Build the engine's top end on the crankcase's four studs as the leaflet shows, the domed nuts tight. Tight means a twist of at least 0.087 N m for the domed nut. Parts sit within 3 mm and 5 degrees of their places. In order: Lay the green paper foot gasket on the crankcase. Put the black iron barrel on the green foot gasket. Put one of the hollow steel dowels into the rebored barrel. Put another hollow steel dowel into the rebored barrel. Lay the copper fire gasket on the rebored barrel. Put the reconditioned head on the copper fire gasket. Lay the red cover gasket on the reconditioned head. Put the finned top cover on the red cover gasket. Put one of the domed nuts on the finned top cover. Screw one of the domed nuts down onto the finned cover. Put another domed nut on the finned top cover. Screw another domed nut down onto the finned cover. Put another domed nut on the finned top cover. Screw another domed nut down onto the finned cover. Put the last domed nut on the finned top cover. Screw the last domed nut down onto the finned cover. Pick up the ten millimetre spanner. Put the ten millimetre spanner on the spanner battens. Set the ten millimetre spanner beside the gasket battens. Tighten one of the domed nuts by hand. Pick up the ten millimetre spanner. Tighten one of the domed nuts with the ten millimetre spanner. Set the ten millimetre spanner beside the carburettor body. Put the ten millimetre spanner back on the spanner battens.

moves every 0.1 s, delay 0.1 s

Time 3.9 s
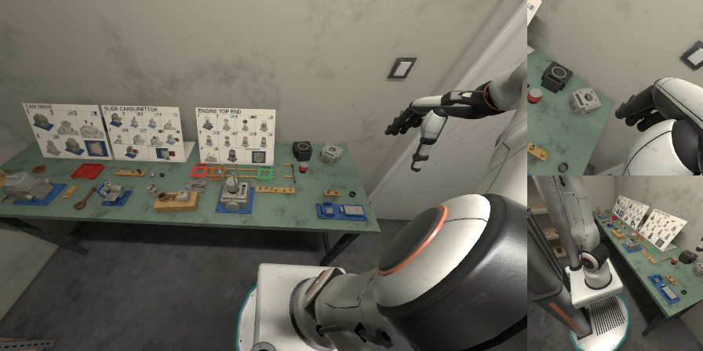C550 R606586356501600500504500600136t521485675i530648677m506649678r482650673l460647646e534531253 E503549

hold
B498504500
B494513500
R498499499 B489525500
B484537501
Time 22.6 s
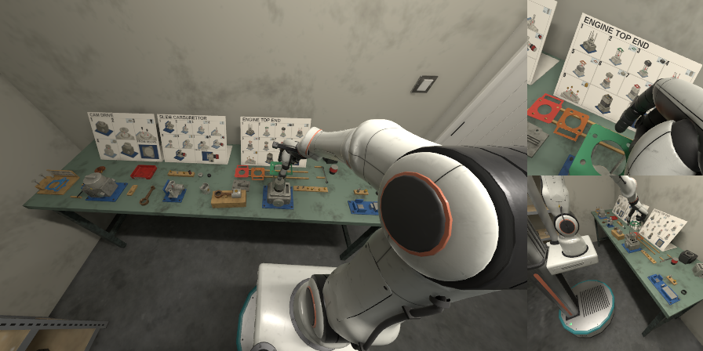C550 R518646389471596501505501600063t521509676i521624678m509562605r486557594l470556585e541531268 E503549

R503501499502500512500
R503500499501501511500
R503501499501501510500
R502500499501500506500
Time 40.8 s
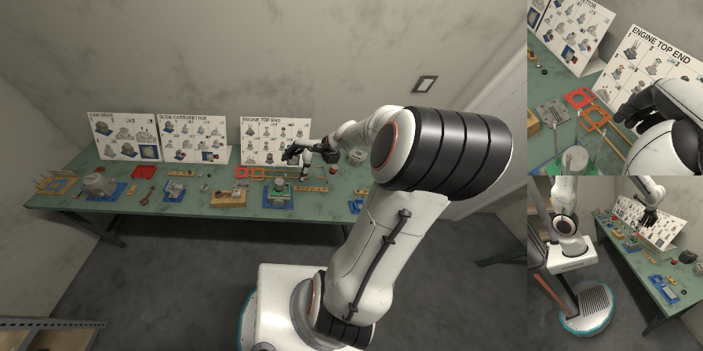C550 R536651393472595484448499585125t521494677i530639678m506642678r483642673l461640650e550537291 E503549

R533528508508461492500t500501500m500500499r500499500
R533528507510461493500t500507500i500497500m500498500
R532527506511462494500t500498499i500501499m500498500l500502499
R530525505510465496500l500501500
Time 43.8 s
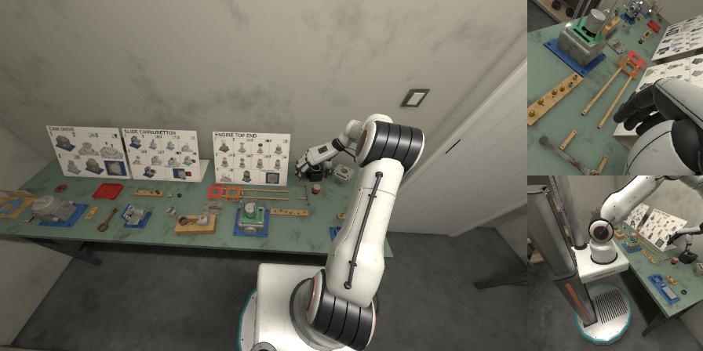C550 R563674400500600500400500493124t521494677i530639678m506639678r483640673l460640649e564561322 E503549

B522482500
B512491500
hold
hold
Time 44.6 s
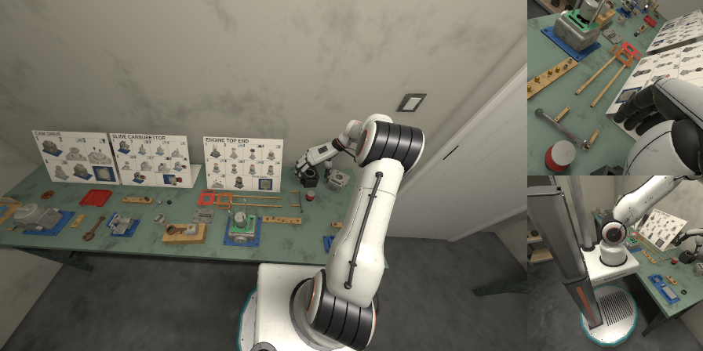C550 R563674400500600500400500493124t521494677i530639678m506639678r483640673l460640649e565561322 E503549

hold
R501502507
R501505516
R502509525
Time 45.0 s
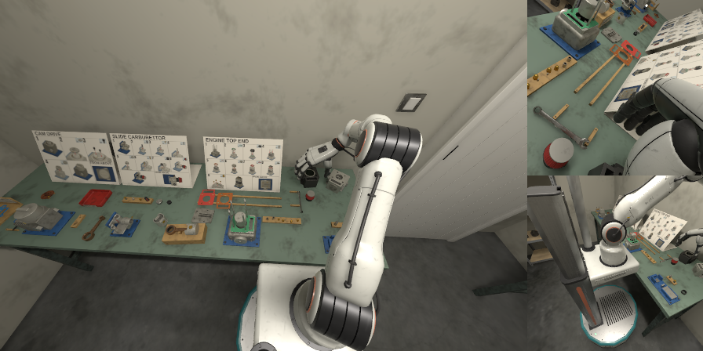C550 R563675402500600500400500493124t521494677i530639678m506639678r483640673l460640649e565562323 E503549

R503510531
R503511534
R503511532
R502509525501500499500
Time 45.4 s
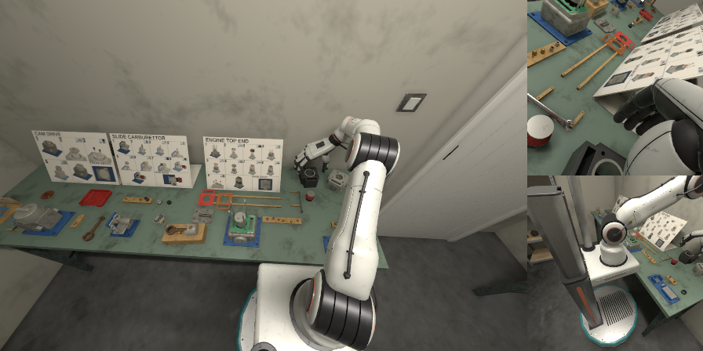C550 R564679416499600499400499493124t521494677i530639678m506639678r483640673l460640649e567575332 E503549

R501505518
R501502509
R501500502
hold
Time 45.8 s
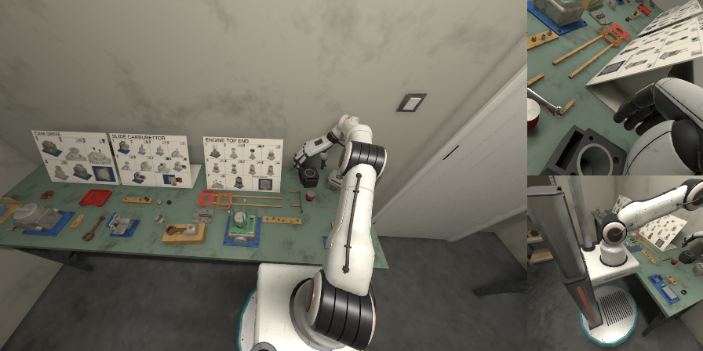C550 R565682422500600499400500493124t521494677i530639678m506639678r483640673l460640649e567586337 E503549

hold
R502509498
R503518497500499500500
R502522496
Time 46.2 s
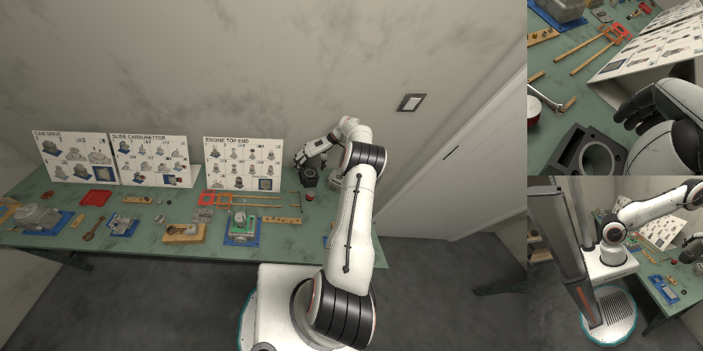C550 R565684422500600500400500493124t521494677i530639678m506639678r483640673l460640649e567586337 E503549

R501518498
R500515499501500500500
R500513499
R500507499
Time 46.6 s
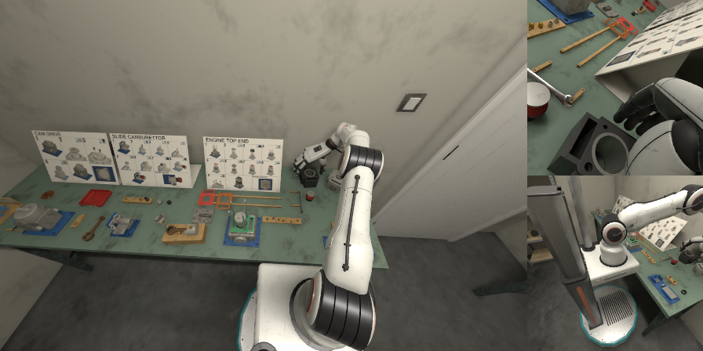C550 R566693422500600500400500492124t521494677i530639678m506639678r483640673l460640649e568590338 E503549

hold
hold
Rt500503500i500496500m500497500r500498500l500501499
Rt500505500i500494500m500495500r500496500l500499500
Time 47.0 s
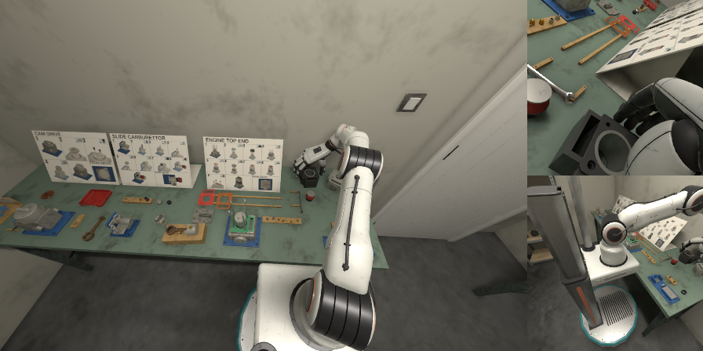C550 R566694422500600500400500492124t521494677i530639678m506639678r483640673l460640649e568591338 E503549

Ri500494500m500495500r500496500l500501500
Rt500505500i500494500m500495500r499496500
Rt500505500i500493500m500495500r499496500l500497502
Ri500493500m500495500r500495500l500499500
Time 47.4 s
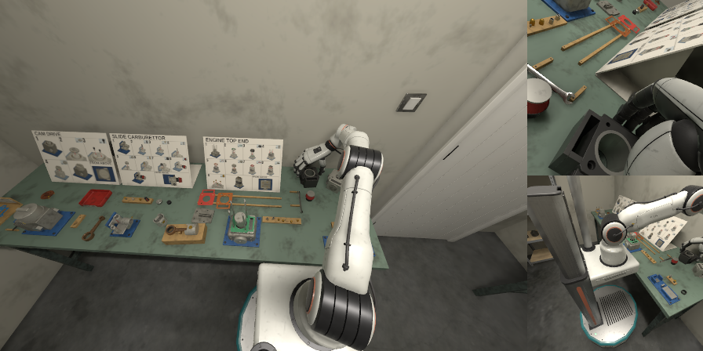C550 R566694422500600500400500492110t521500677i530630678m506633678r482635673l460641649e568591338 E503549

Rt500504500i500494500m500495500r500495500l500498501
Rt500504500i500493500m500495500r500495500l500496502
Rt500504500i500499500m500495500r500495500l500494502
Rt500504500m500495500r500495500l500495502
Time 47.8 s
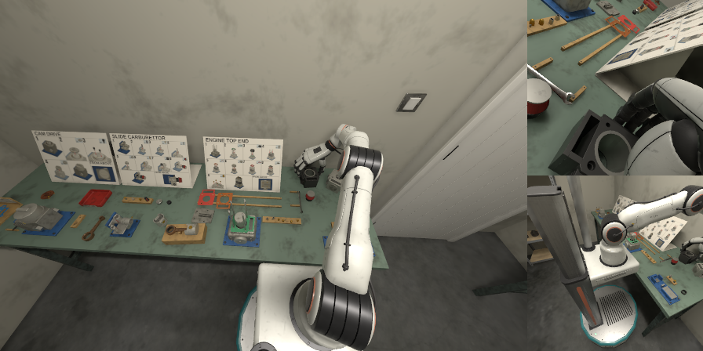C550 R566694422500600500400500492099t521505677i530625678m506626678r482629673l461636652e568591338 E503549

Rt500499500m500499500r500495500l500498501
Rt500510501i500491501m500497500r500493500l500496502
Rt501523499i500485500m500494499r500497500l500490502
Rt501533498i500480500m500491499r500496500
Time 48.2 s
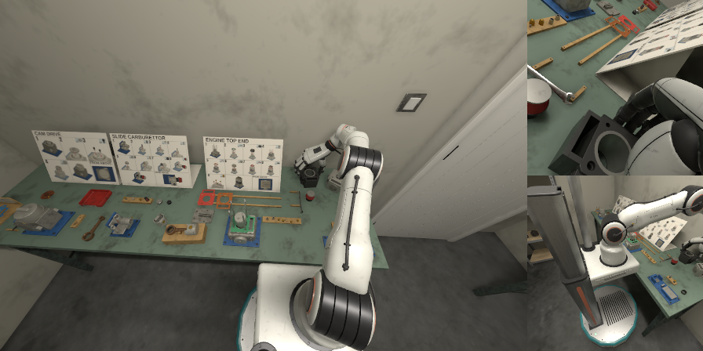C550 R566694422500600500400500492096t521507677i530624678m506625678r482624673l461630654e568591338 E503549

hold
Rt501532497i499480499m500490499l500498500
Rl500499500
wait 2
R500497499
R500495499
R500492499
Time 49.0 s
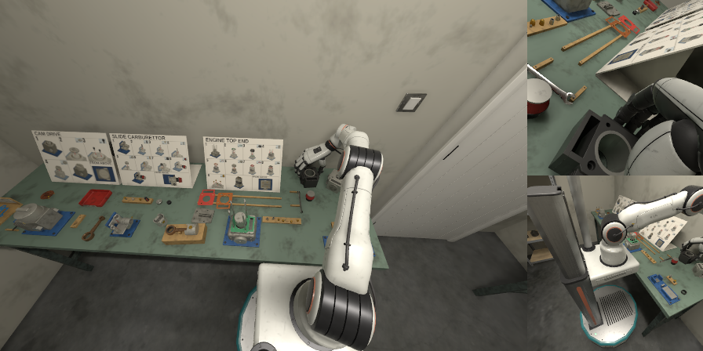C550 R566694422500600500400500492094t521509677i529624678m506625678r482625673l461621655e568591338 E503549

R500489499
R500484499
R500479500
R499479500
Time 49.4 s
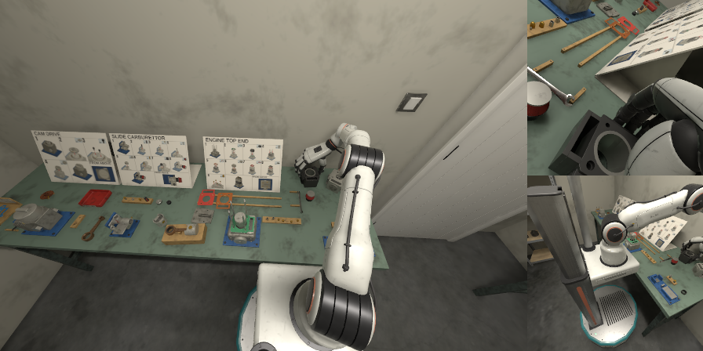C550 R566691421500600500400500492094t522509677i529624678m506624678r482624673l461621655e568590337 E503549

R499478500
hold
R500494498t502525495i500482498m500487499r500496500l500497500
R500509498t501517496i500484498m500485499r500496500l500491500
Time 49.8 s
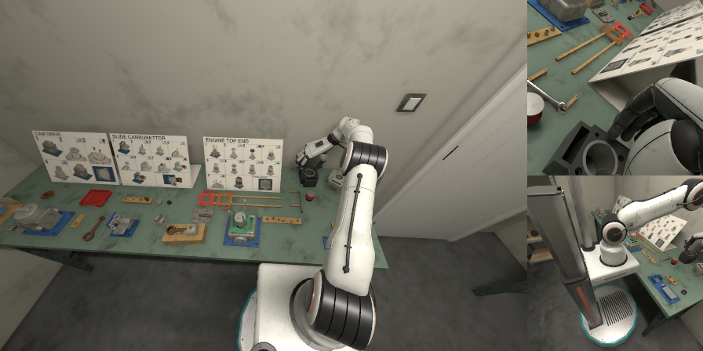C550 R566684422500600501400500492049t523539674i529604677m506615677r482621673l461621655e568586337 E503549

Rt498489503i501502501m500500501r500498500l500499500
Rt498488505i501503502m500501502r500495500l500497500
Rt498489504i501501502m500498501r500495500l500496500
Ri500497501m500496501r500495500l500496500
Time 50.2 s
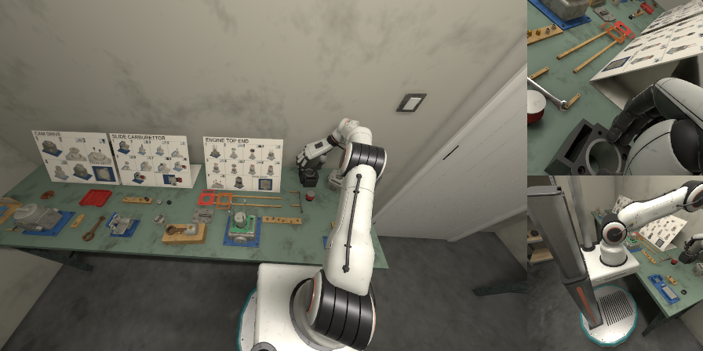C550 R566686422500600500400500492047t521537676i530600678m506609678r482616673l461616655e568587337 E503549

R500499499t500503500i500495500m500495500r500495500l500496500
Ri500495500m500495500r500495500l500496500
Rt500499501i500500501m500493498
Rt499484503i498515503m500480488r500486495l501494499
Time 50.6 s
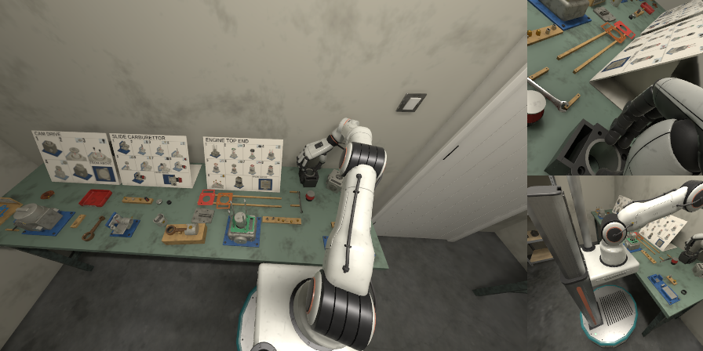C550 R566686422500600500400500492037t521539676i530593678m506601678r482610673l461609655e568587337 E503549

Rt500468503i496536503m501469465r501466478l505473492
Rt499457500i495545500m503466440r503449444l509454470
Rt501460496m503481450r503463434l509453440
Ri495521495m502494466r502484448l507477442
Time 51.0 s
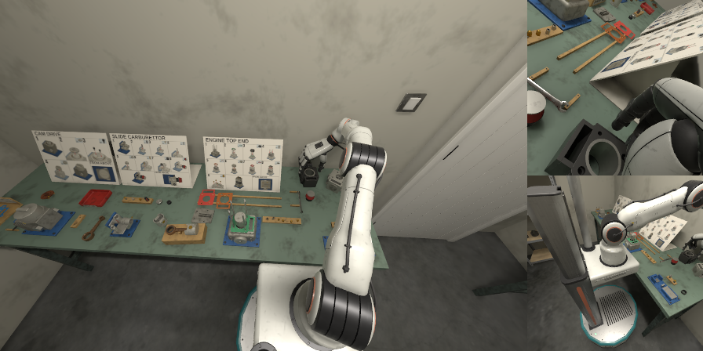C550 R566686422500600500400500492075t521502679i526633681m509564629r484563633l464568636e568587337 E503549

Ri497511497m500499487r501499476l501496463
Ri497507498m500499492l500501486
Rr500500497l500500495
Rm500500498
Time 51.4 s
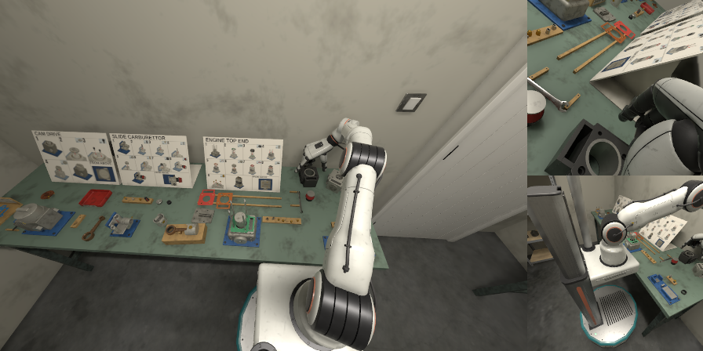C550 R566686422500600500400500492099t522485675i522648677m509561606r486556596l470556587e568587337 E503549

hold
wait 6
R499506499500502500500t500509501i500489502
R499513499500503500500i500488502
R500516499500503500500t500508501
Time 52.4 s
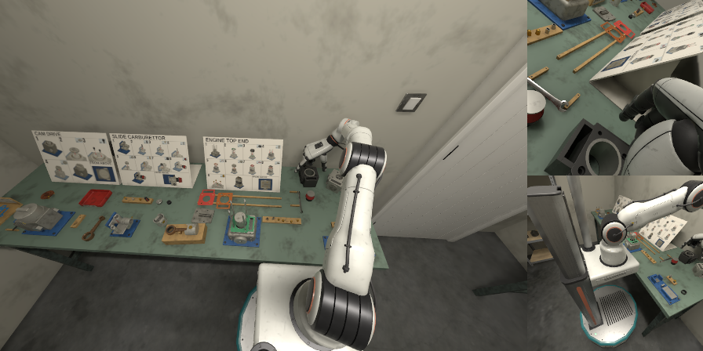C550 R566687422500600500400500493096t522486676i521646677m509562605r486557594l469556585e568587337 E503549

R500514499i500499500
R500513499t500505501i500495501m500500499r500501498l501500499
R500511499t500503500i500499500m500501500r500501499l501500500
R500506499t500503501i500497501l501500499
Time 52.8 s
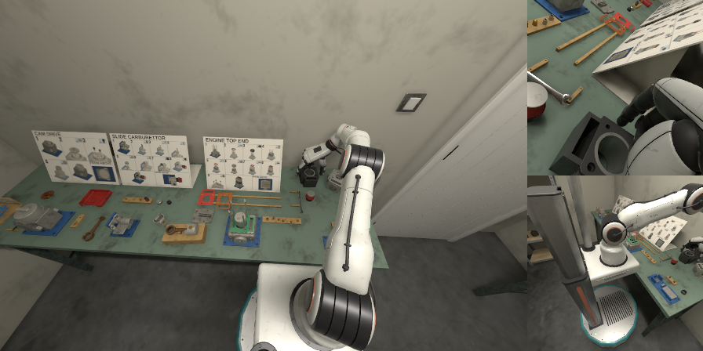C550 R566694422500600500400500496083t522495677i521637678m509562605r486557594l469556585e568590338 E503549

Rt500506501i500494501m500500497r500500497l500500497
Rt500500499i500501500m500499500r500500501l500499500
Rt500499499i500503499r500500501
Ri500503499m500500502
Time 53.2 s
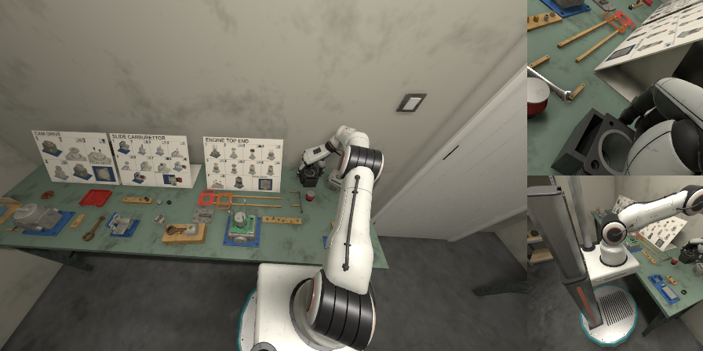C550 R566695422500600500400500496075t522500678i521631679m509562603r486557592l470556583e568591338 E503549

Rt500504500i500498499
Ri500496500
Rt500505500i500496500
Rt500505500i500495500
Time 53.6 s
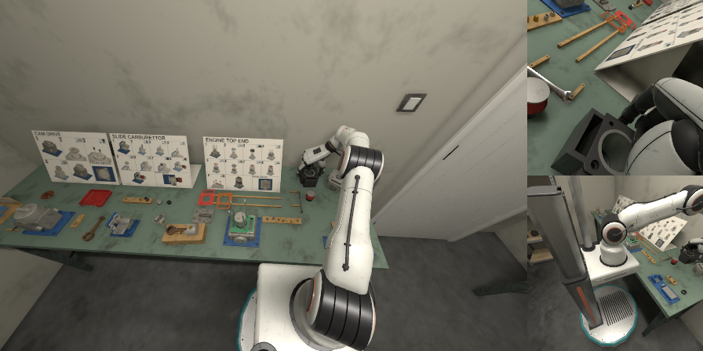C550 R566695422500600500400500496074t522502677i521632678m509562605r486557594l470555584e568591338 E503549

Rt500505500
Rt500505500i500495500
Rt500505500i500495500
Rt499500500i500495500
Rt500505500i500495500l501501500
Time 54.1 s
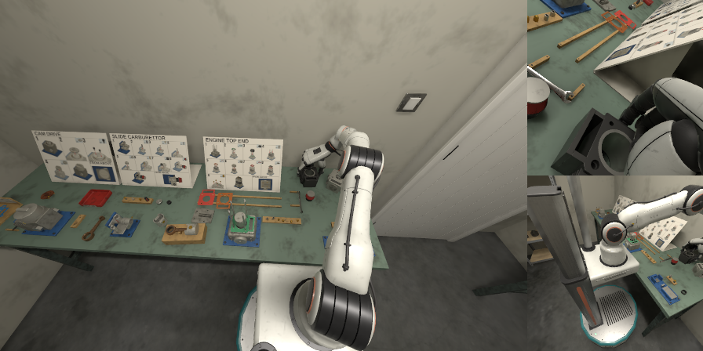C550 R566695422500600500400500496066t522507677i521625678m509562605r486557594l470555584e568591338 E503549

Rt500518500i501483500m500500496r500501497l501501497
Rt501531499i502472499m500499495r500500496l501501496
Rt501533498i502468498r500500496
Rt501534497i502466497m500500495r500500496l501501496
Rm500500495r500500496
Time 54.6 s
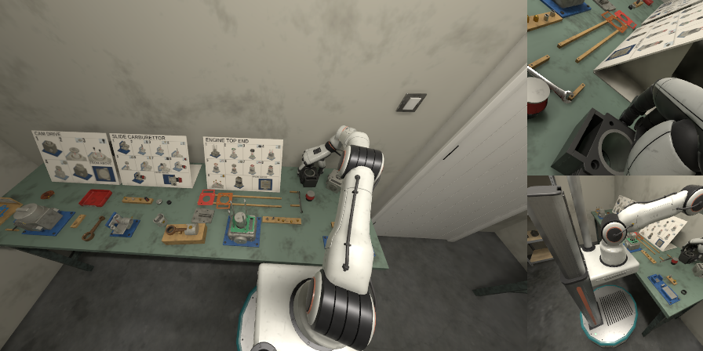C550 R566695422500600500400500496062t522509677i521624678m509561601r486557590l470556581e568591338 E503549

Rt502534497r500501496l501501497
Rm500500496r500501496l500501497
Rm500500496r500501496l500501497
R500497499
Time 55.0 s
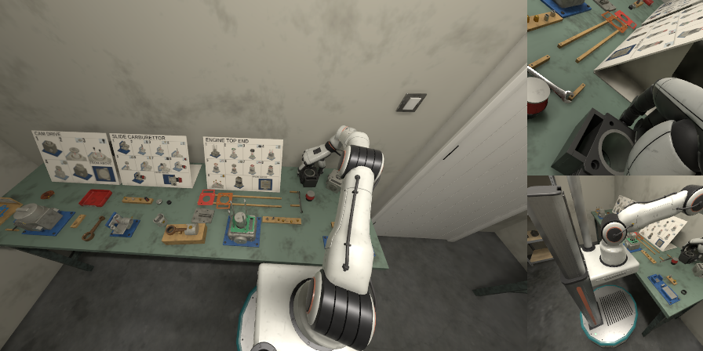C550 R566695422500600500400500496062t522509677i521624678m509561595r486558585l470558576e568591338 E503549

R500496499m500501496r499501496l500501497
R500494499
R500492499
R500491499m500502498r500502498l500501499
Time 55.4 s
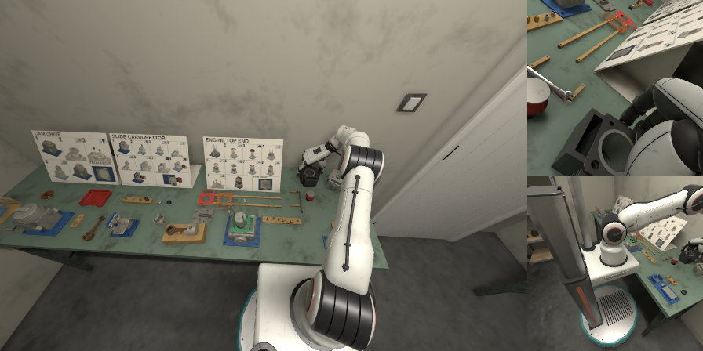C550 R566695422500600500400500496063t521509677i521624678m509562590r486559581l469559573e568590338 E503549

R499489500
R499488500
R499488500
R500489499
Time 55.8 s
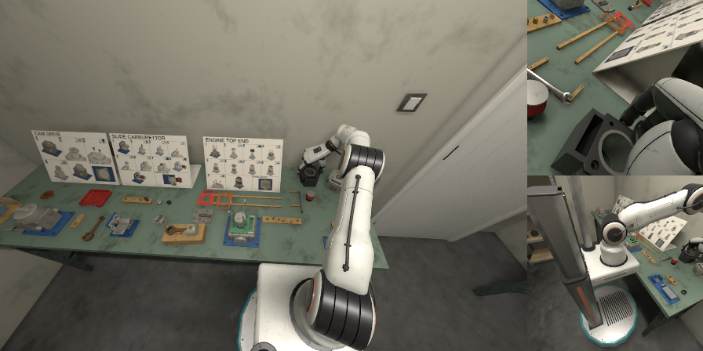C550 R566694422500600500400500496064t522509677i521623678m509564589r486560579l469560572e568590337 E503549

R500484499
hold
hold
hold
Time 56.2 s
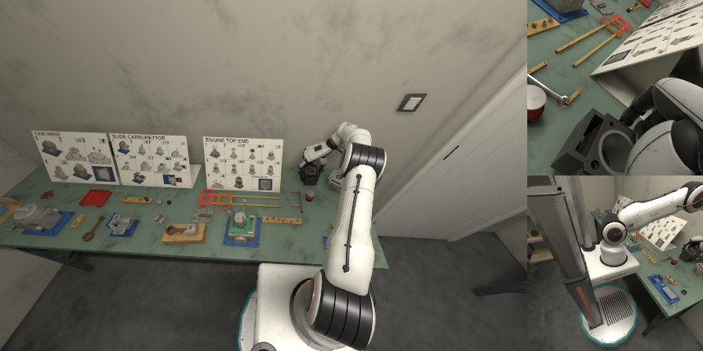C550 R566691422500600500400500496064t522509677i521623678m509564589r486560579l469560572e568588337 E503549

hold
R499488499
R499483499500501500500
R499477498500505500500
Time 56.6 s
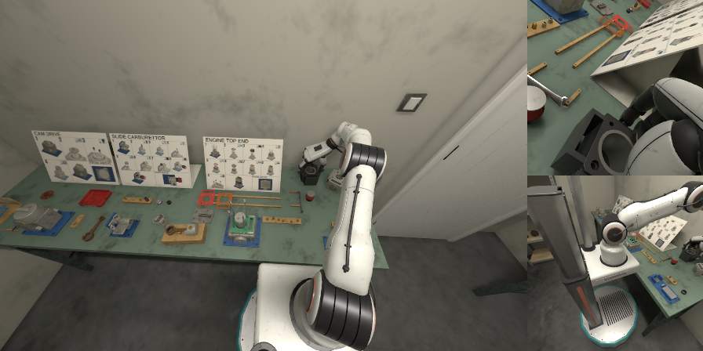C550 R565690421500600500400500496064t522509677i521623678m509564589r486560579l469560572e568588337 E503549

R499475496500509500500
R498473493500515500500
R497473492500520500500
R497473490501524500500
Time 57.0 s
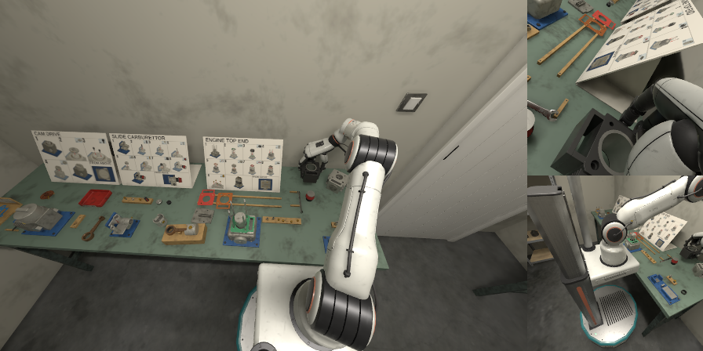C550 R565681420500600499401500514064t522509677i521623678m509564589r486560579l469560572e567578332 E503549

R497473490501527500500
R497473489501530500500
R496473488501531500500
R495473488500531500500
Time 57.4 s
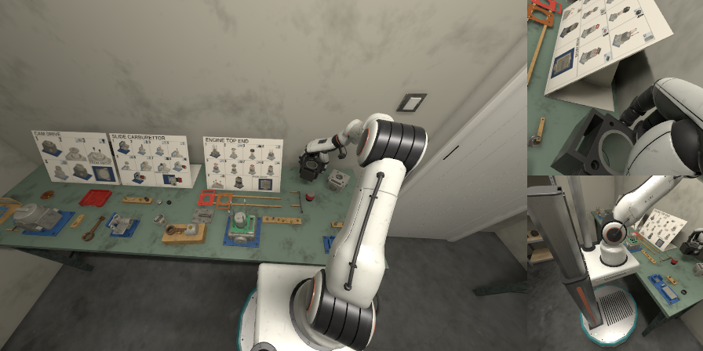C550 R564673416500600500415500553064t522509677i521623678m509564589r486560579l469560572e564560320 E503549

R495473488500531499500
R496474489501531499500
R496475489501531499500
R496476490501528499500
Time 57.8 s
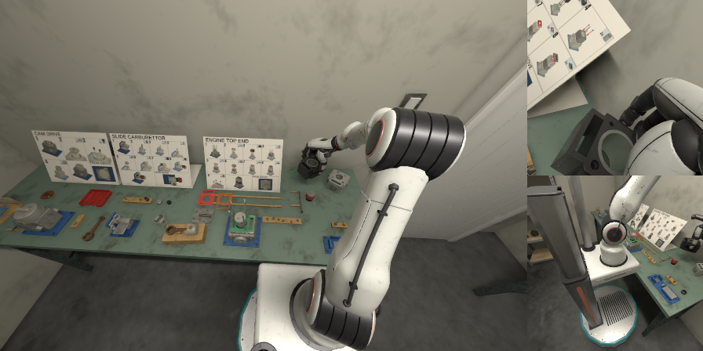C550 R562664411499600500450500587064t522509677i521623678m509564589r486560579l469560572e557545305 E503549

R496478491500526498500
R497480492500523498500
R497482493500519499500
R498484494500516499500
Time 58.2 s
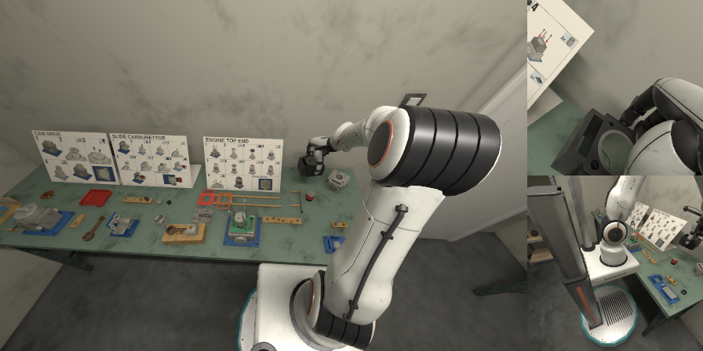C550 R560658408499600500486500599064t522509677i521623678m509564589r486560579l469560572e550538293 E503549

R499486495500514498500
R499487496500512498500
R500487497500511498500
R499487496500510499500
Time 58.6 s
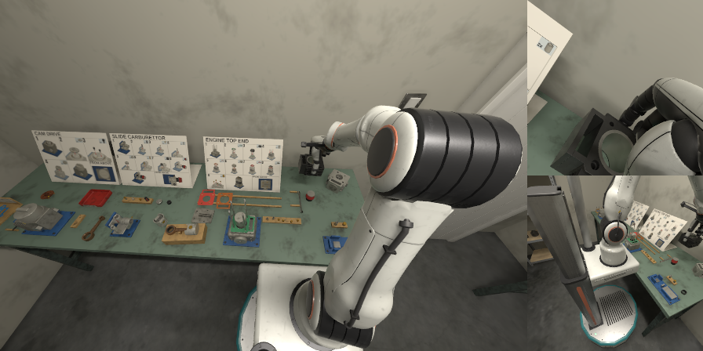C550 R560654405499600500508500600064t522509677i521623678m509564589r486560579l469560572e547535287 E503549

R499487496500510499500
R499487496500511499500
R499487496500512499500
R499487495500514499500
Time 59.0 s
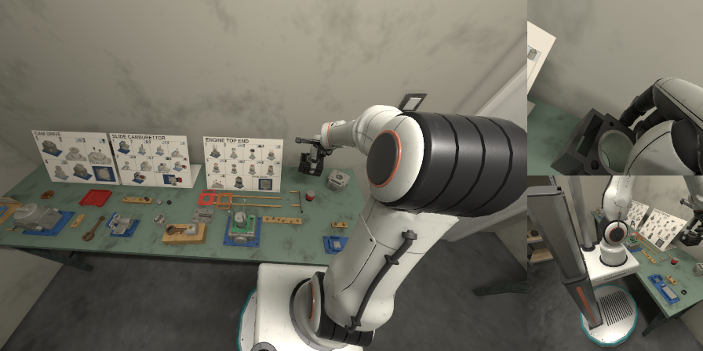C550 R559652404499600500524500597064t522509677i521623678m509564589r486560579l469560572e545534283 E503549

R498486494500517499500
R498483493500521499500
R497481493499524499500
R497480492499528499500
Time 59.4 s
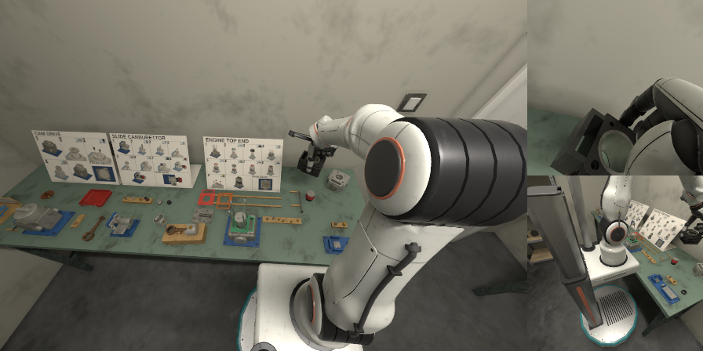C550 R558648401499600500550500586064t522509677i521623678m509564589r486560579l469560572e542533280 E503549

R497479491499530498500
R497479489499531498500
R496479489499531499500
R496480489499532499500
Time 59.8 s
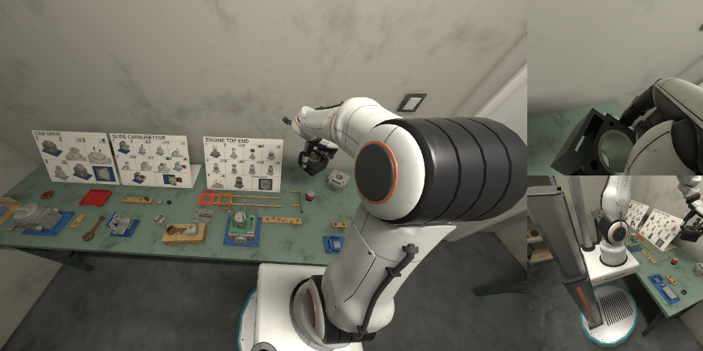C550 R557641397500600501583500555064t522509677i521623678m509564589r486560579l469560572e540533280 E503549

R496481489498531499500
R496481489498532500500
R497482489498531500500
R497483489498531500500
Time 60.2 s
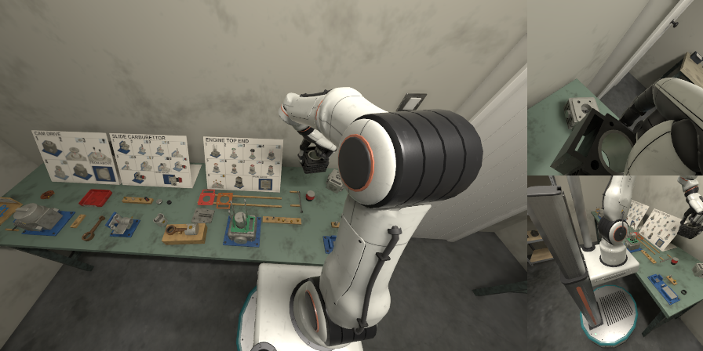C550 R555635393500600502599500510064t522509677i521623678m509564589r486560579l469560572e537535286 E503549

R496483489498531500500
R496483489498531500500
R497484489498531500500
R497486489499530500500
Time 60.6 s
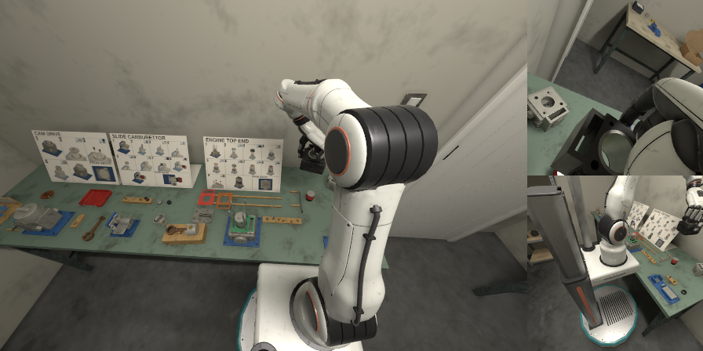C550 R553629388501600501593500464064t522509677i521623678m509564589r486560579l469560572e536538294 E503549

R497487489499528501500
R497487489498527501500
R497487490498527501500
R497488490499527501500
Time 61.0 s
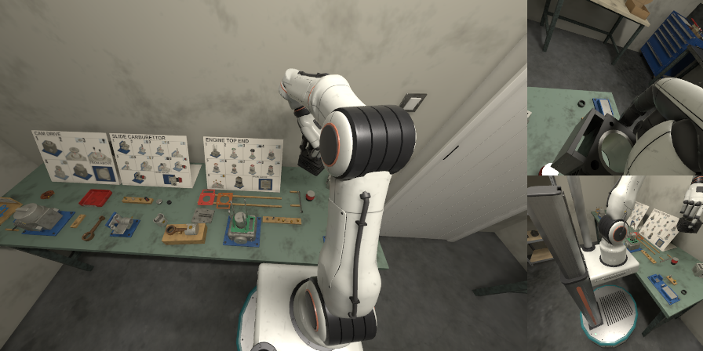C550 R552625384501600501570500429064t522509677i521623678m509564589r486560579l469560572e536541302 E503549

R497488490499527501500
R497489489499528501500
R497490489499527501500
R497492490499525501500
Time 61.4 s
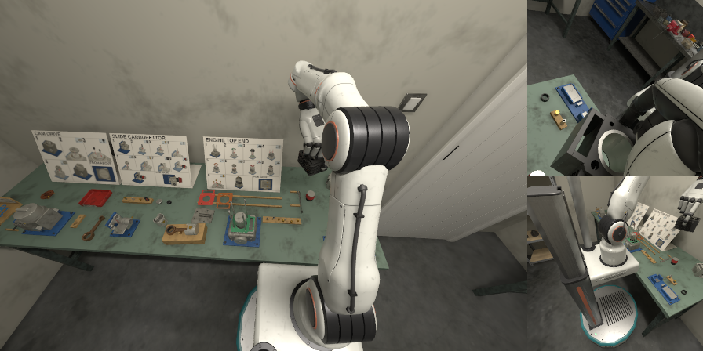C550 R551622380501600501536500407064t522509677i521623678m509564589r486560579l469560572e538544306 E503549

R497493491499522501500
R498494492499519501500
R498495493500515501500
R498496494500511501500
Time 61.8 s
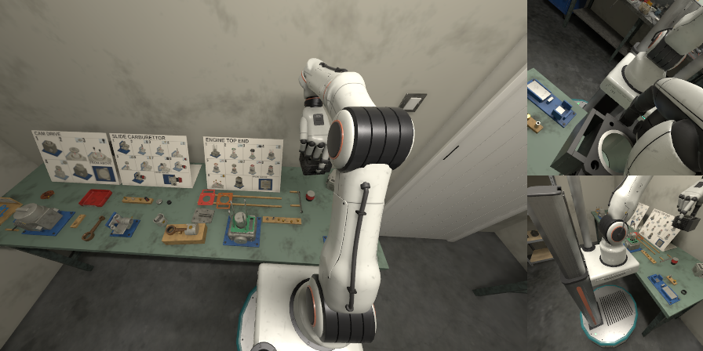C550 R550621377501600500505500400064t522509677i521623678m509564589r486560579l469560572e541545308 E503549

R499496495500508501500
hold
R500495497
hold
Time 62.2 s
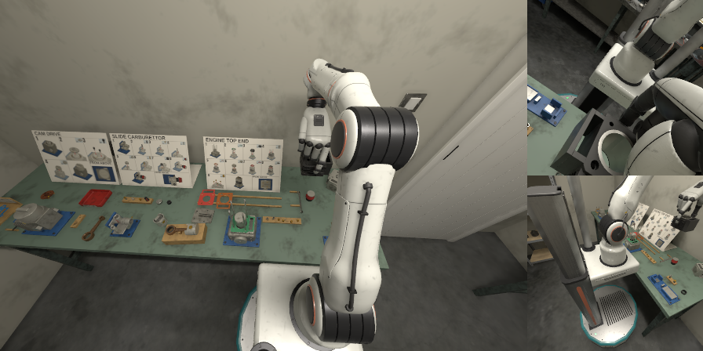C550 R549622376501600500495500400064t522509677i521623678m509564589r486560579l469560572e543545307 E503549

hold
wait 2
R501495498
R501496497
hold
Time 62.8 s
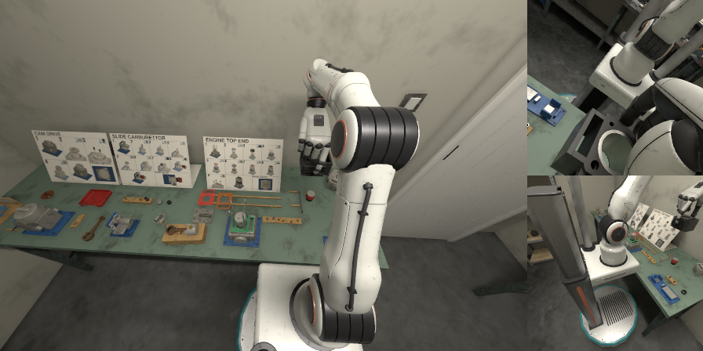C550 R549622376500600500496500400064t522509677i521623678m509564589r486560579l469560572e543545307 E503549

hold
hold
B499501500
B496507500
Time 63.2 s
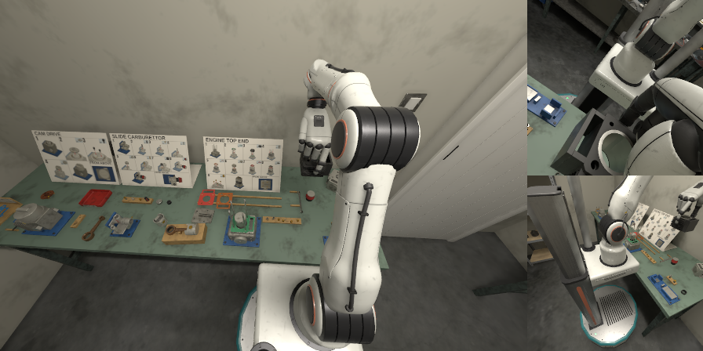C550 R549622376500600500496500400064t522509677i521623678m509564589r486560579l469560572e543545307 E503549

B492517500
B487527500
B482536500
B478543500
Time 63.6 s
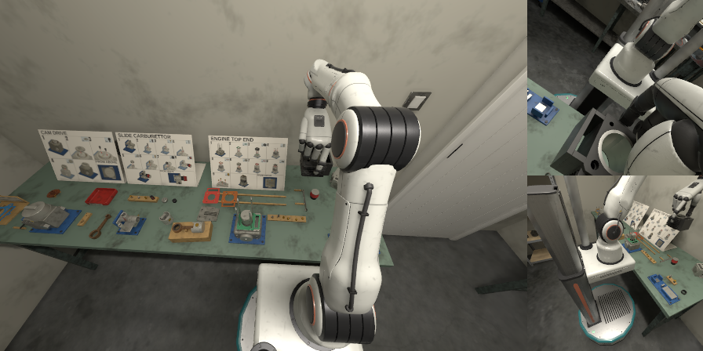C550 R549622376500600500496500400064t522509677i521623678m509564589r486560579l469560572e544545307 E503549

B475550500
B472555501
B471558501
B470560500
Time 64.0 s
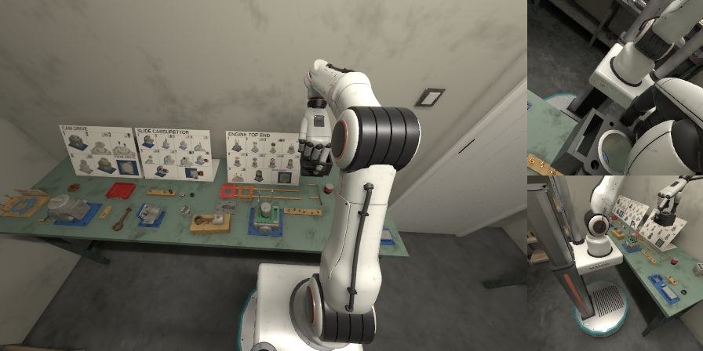C550 R549622376500600500496500400064t522509677i521623678m509564589r486560579l469560572e546544308 E503549

B470559500
B471558500
Rt500534496r499501500 B473554500
B476549500
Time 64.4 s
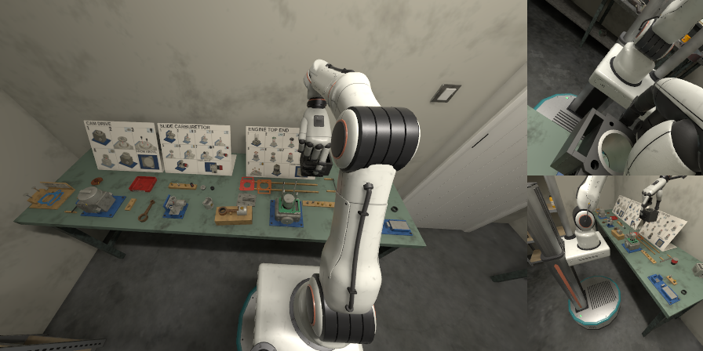C550 R549622376500600500496500400064t522509677i521623678m509564589r486560579l469560572e546545308 E503549

B479541501
B483532500
B488524500
B493515500
